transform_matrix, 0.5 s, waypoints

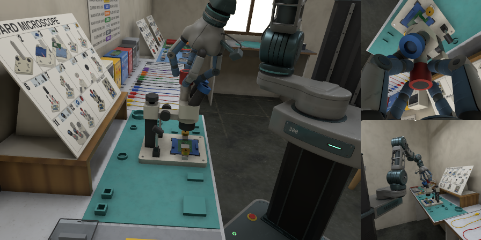R 387 -257 1032, 2 -41 -91, 72 -63 30, 42, tips 0 -31 157, 30 0 157, 0 30 157, -30 0 158. Base. Camera 868 204 1215, -64 -63 -43, -72 69 7
matrix: 0.697 0.717 0.017 0.387 0.657 -0.630 -0.414 -0.257 -0.286 0.299 -0.910 1.032; gripper: 0.042; thumb: 0.000 -0.031 0.157; index: 0.030 0.000 0.157; middle: 0.000 0.030 0.157; ring: -0.030 0.000 0.158
base: 0.000 0.000 0.000

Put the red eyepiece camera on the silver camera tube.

matrix: 0.698 0.716 0.019 0.386 0.653 -0.625 -0.428 -0.248 -0.295 0.311 -0.904 1.051; gripper: 0.046; thumb: 0.000 -0.032 0.158; index: 0.033 0.000 0.157; middle: 0.000 0.033 0.157; ring: -0.032 0.000 0.158
